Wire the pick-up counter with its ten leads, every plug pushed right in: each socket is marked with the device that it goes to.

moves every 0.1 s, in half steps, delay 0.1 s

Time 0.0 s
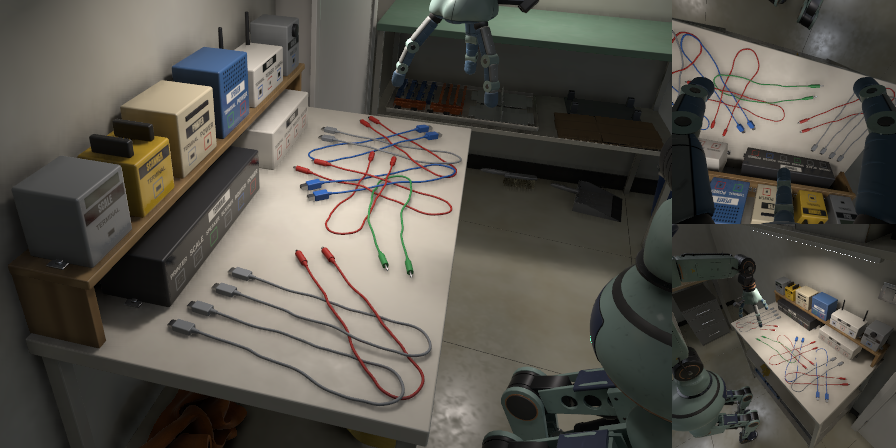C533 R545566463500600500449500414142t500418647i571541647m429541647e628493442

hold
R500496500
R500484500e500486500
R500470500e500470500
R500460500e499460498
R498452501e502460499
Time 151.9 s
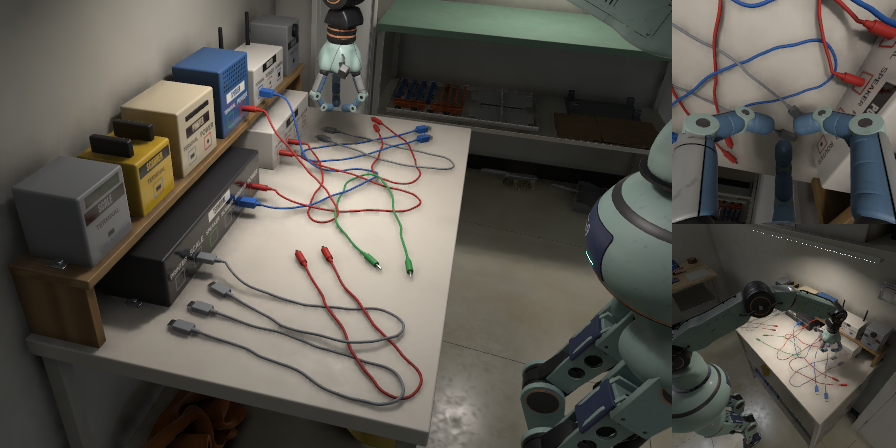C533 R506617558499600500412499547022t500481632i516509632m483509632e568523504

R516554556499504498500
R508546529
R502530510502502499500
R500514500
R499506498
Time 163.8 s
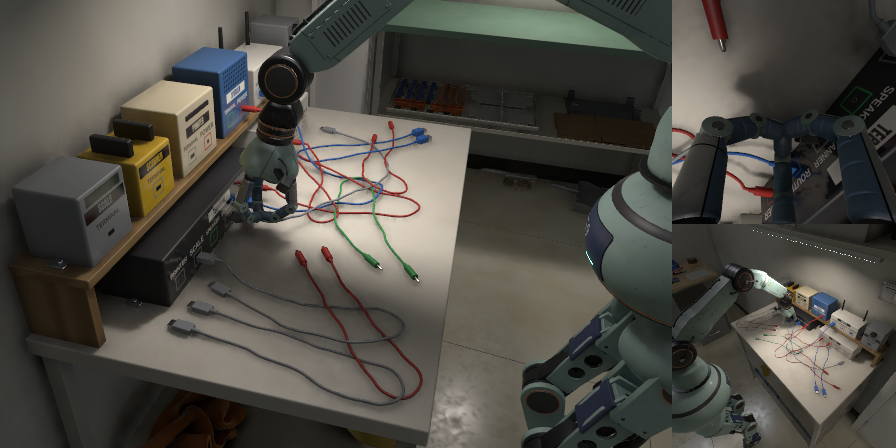C533 R470629461481598495404482521000t500493632i508502632m495501632e551516458

R494504502
R495504504t500512491i482492485m517492485
R491502505t500514489i479490481m519491481
R491502503t500516487i477489478m522489478
R491502503t500518485i474488474m524488474
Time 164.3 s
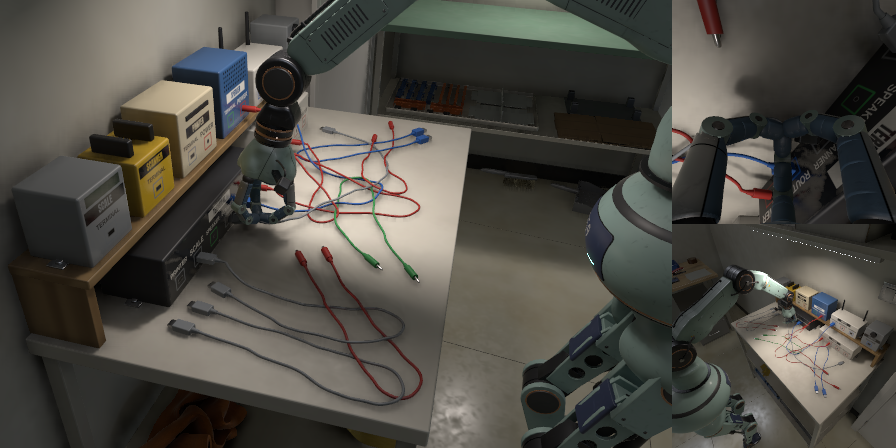C533 R469629462481598494404483521000t500492632i508502632m495501632e551517458

Rt500520482i472487470m526487470
Rt500522480i471486466m528486466
hold
hold
R497502499
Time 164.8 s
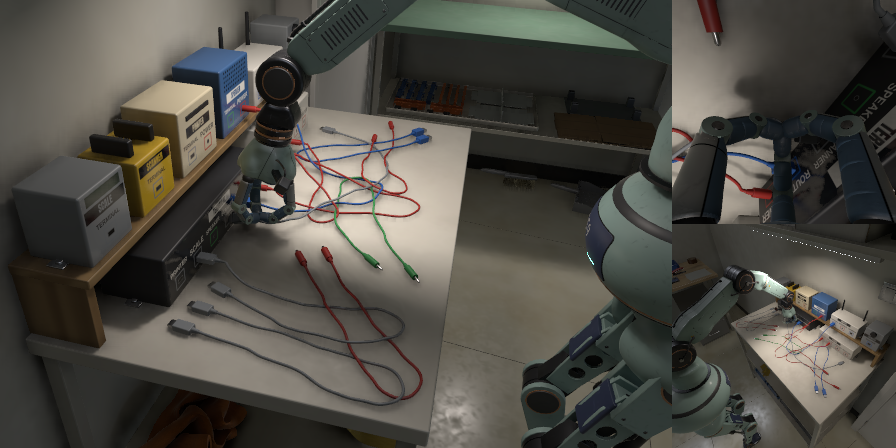C533 R469629462481598494404482521000t500493631i508502632m495501632e550517458

R504502499500498500500
R513502495503484497500
R522502490508466493500t500521481i472486468m527486468
R525502487511450490500t500518485i474487474m524488474
R521502486512438487500t500515489i478489480m520489480
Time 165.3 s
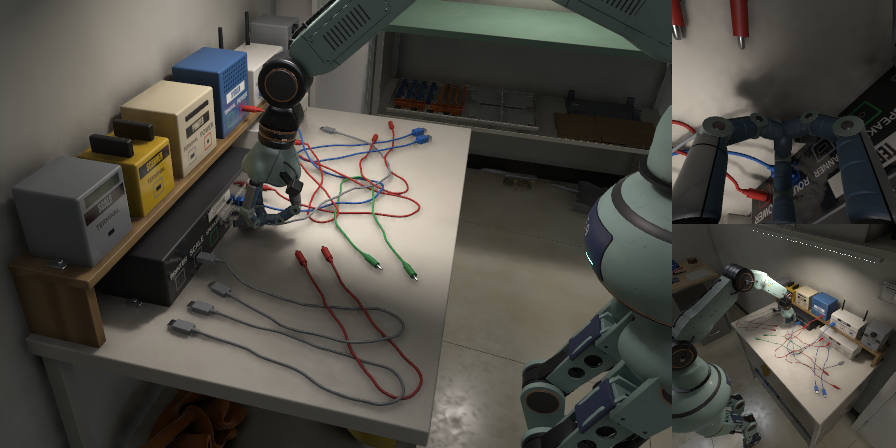C533 R473630460486599496401486497000t500493631i508502632m495501632e551516457

R519502487510432486500t500513490i480491483m518491483
R519504487510432486500t500515488i477489479m521489479
R514506491509444488500t500518485i475488475m523488475
R509512495505460490500t500520483i473486471m525487471
R503520501502478495500
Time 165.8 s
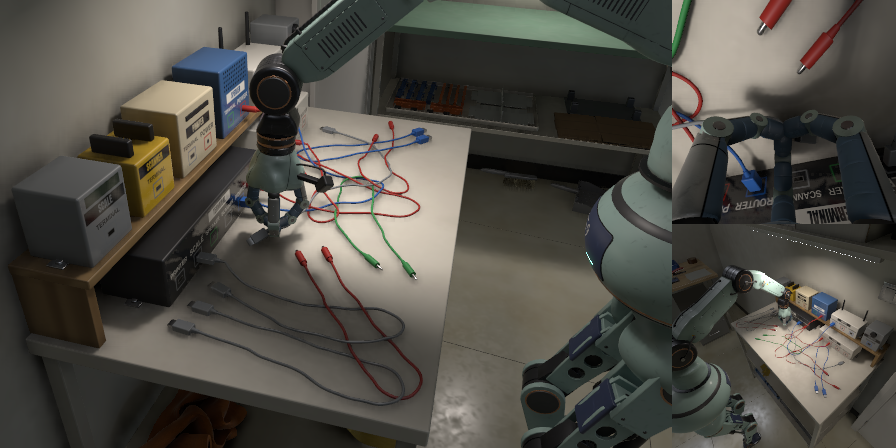C533 R478632457499600500416499445000t500493632i508503633m495502632e549519454

R498522505t500516487i476488477m522488477
R496520506t500513490i480490483m518491483
R497516503t500511492i483492486m516492486
R499508503
Rt500512491i481491484m517491484
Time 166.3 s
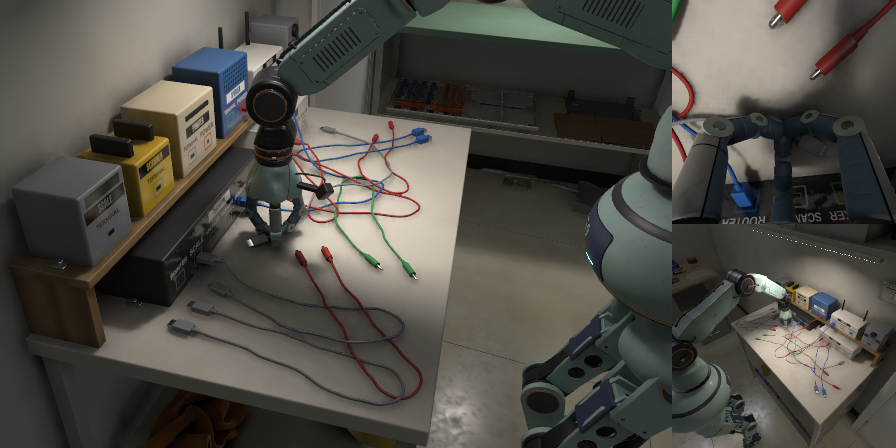C533 R477636458500600500418500443000t500493632i508503633m495501633e548523454

R500502500
Rt500511492i482492486m516492486
hold
Ri483492486
Rt500506494i488495490m510496490
Rt500496499i500502497m498503497
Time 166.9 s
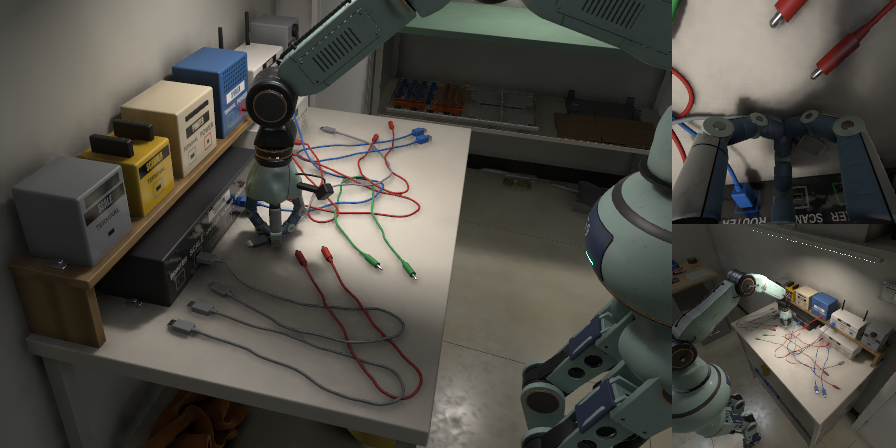C533 R477636458500600500418500443000t500493632i508503633m495501633e548523454

Rt500489500i508506499m489507499
Rt500488501i508507500m489508500
Rt500489502i508506501m490507502
Rt500496501i504503501m495503501
hold
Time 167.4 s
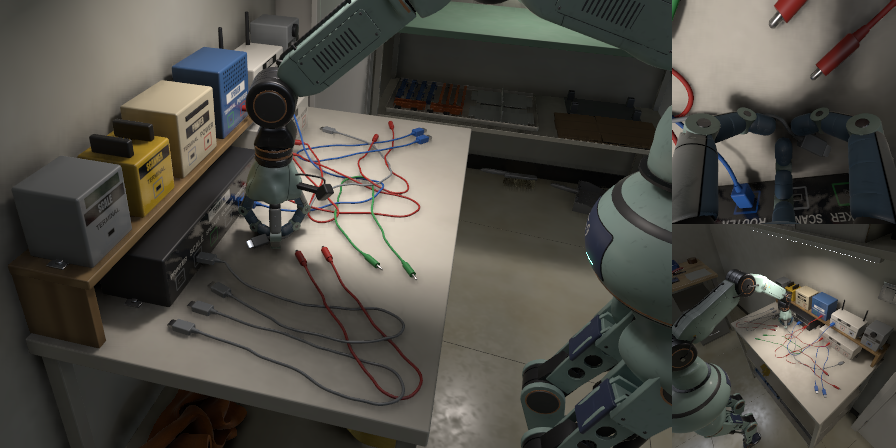C533 R477636458500600500418500443023t500480633i516510632m484509632e548523454

Rt500501500m500500501
Rm501500500
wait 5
R500506500
R500510500
R500508500
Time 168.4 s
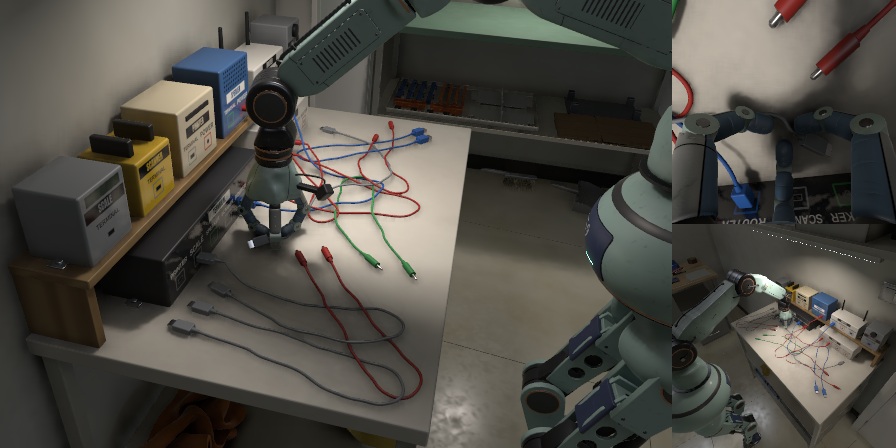C533 R477637458500600500418500443023t500481632i517510632m484510632e548523454

hold
Ri499499500
hold
R500504500i499499501m499500501
R500492500
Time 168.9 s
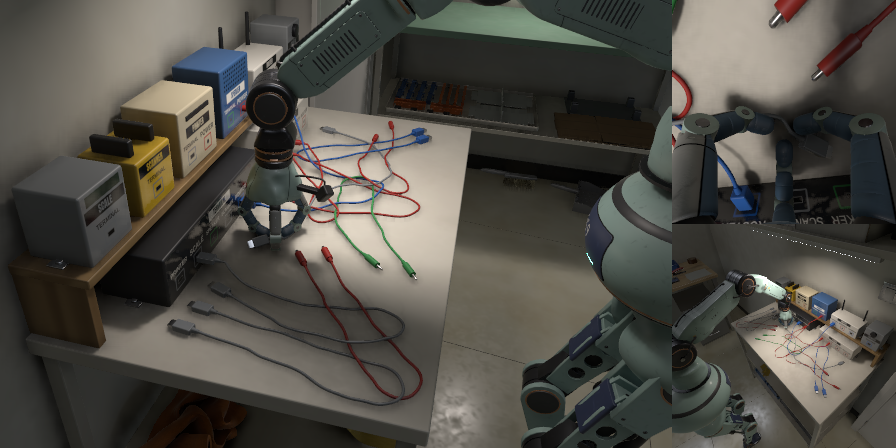C533 R477637458500600500418500443022t500481632i516509632m484510632e548524454

R501478497i500500501
R500470489
R501470478
R502482463
R502492452
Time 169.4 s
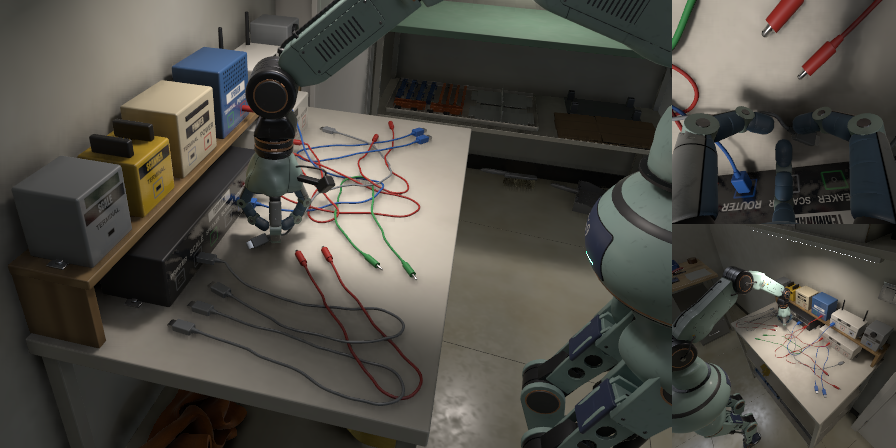C533 R478631454499600500418500443022t500481633i516509633m483510633e549519452

R499504468
R497510491
R494512506
R493508511
R493510511
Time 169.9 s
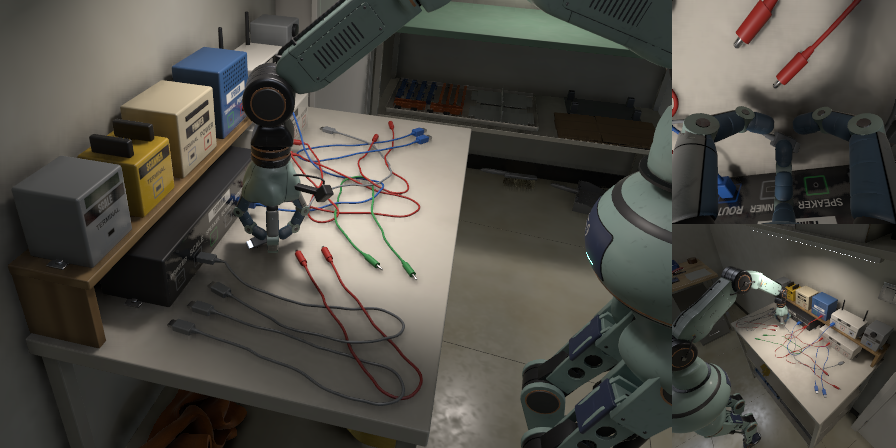C533 R476632451500600500418500443022t500481633i516509633m483510633e548521450

R493512509
R494510506
R496508506
hold
hold
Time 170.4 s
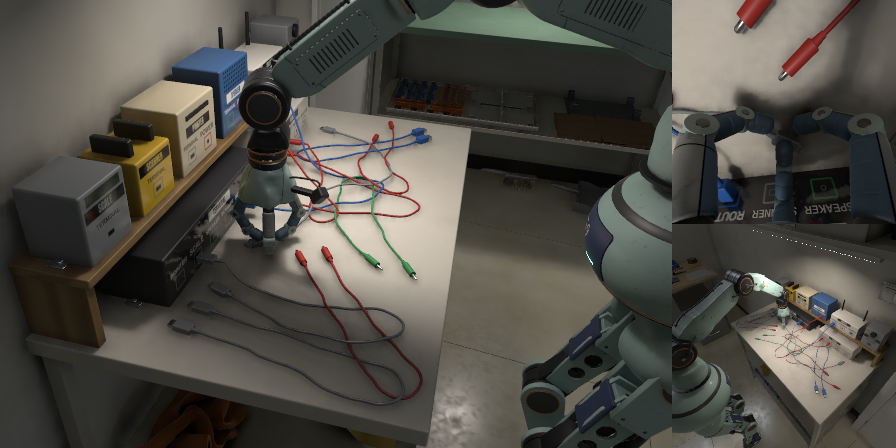C533 R475634452499600500418500443022t500481633i516509633m484509632e548524451

R500492500m499500501
R501482502
R505480509500496500500
R509484520499490498500
R510484535499484498500
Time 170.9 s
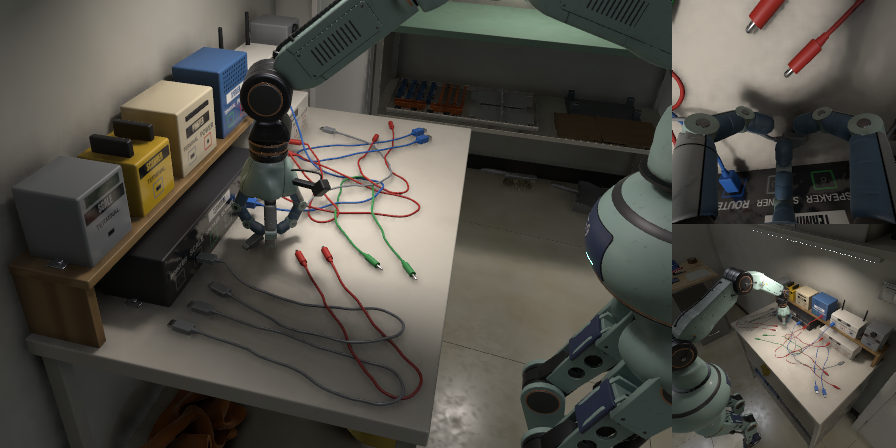C533 R476631455500600500420500440022t500481633i516509633m483509633e549520452

R509482543500480500500
R504484539500482500500
R498488529500486500500
R497496516
hold
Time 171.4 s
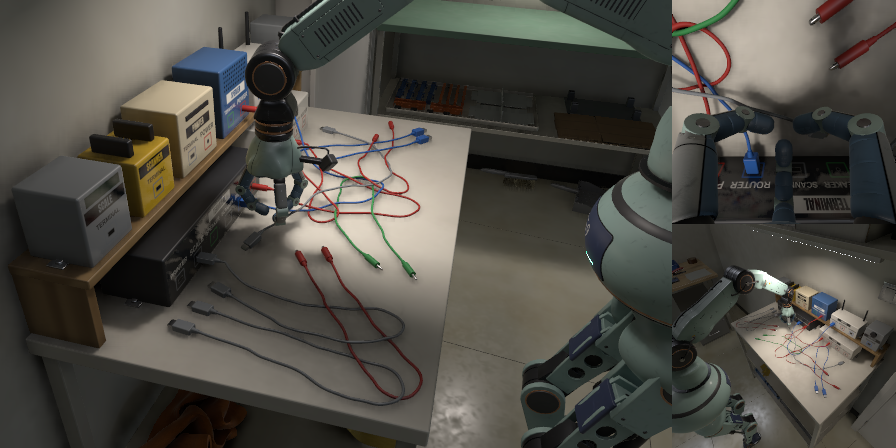C533 R477627463500600500429500429022t500481633i516509633m483509633e550518457

hold
hold
R504506494500488500500
R512512491500476500500
R514514491502472499500
R512512491502474499500
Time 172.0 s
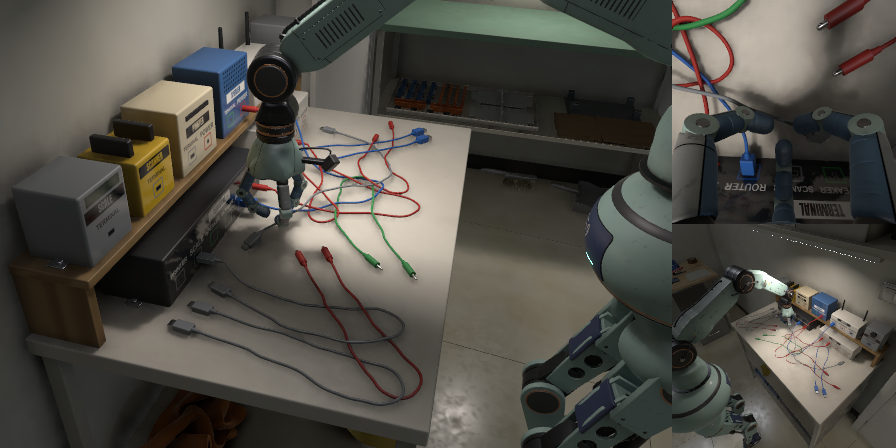C533 R479629462500600500437500422022t500481633i516509633m483509633e550517456

R506506494500484500500
hold
hold
R486496497i499500500m501500500
R475492494t500504498i494497497m505497497
